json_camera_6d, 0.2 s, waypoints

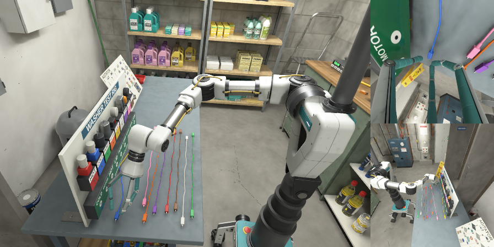R -239 325 804, -28 96 9, 95 29 -10, 19, tips 0 -36 200, 5 1 200, -6 2 201. Base. Camera 783, 6 -82 -57
{"arm": {"position": [-0.239, 0.325, 0.804], "rotation": [0.120, -0.058, 0.991, 0.953, 0.286, -0.099], "gripper": 0.019, "thumb": [0.000, -0.036, 0.200], "index": [0.005, 0.001, 0.200], "middle": [-0.006, 0.002, 0.201]}, "base": [0.000, 0.000, 0.000]}

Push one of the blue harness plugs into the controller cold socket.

{"arm": {"position": [-0.247, 0.339, 0.822], "rotation": [0.118, -0.056, 0.991, 0.943, 0.318, -0.094], "gripper": 0.001, "thumb": [0.000, -0.030, 0.200], "index": [0.002, 0.001, 0.199], "middle": [-0.003, 0.001, 0.200]}, "base": [0.000, 0.000, 0.000]}
